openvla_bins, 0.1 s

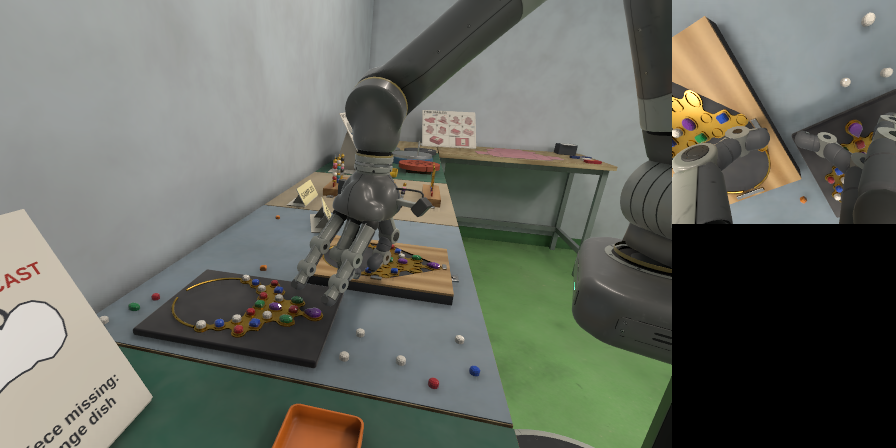R 47 83 635, -6 95 31, -66 20 -73, 30, tips 0 -30 159, 30 122 159, 0 24 160, -30 124 157. Base. Camera 1134, 5 -94 -33

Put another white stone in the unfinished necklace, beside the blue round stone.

126 135 109 125 124 129 47 128 128 128 128 128 128 128 128 128 128 128 128 128 128 128
